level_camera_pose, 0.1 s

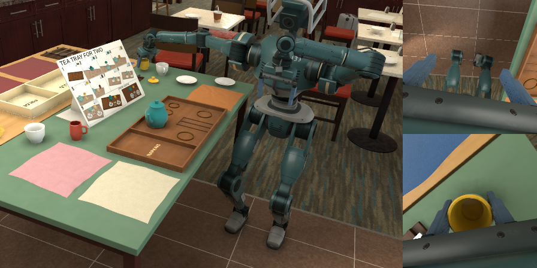R -286 773 2154, -28 92 28, 71 0 70, 57. L 319 551 1285, 0 100 0, -87 0 50, 110. Base. Camera 810, 4 49 87, 100 -8 0
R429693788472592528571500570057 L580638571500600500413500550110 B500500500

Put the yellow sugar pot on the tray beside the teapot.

R429686788472592528571500570052
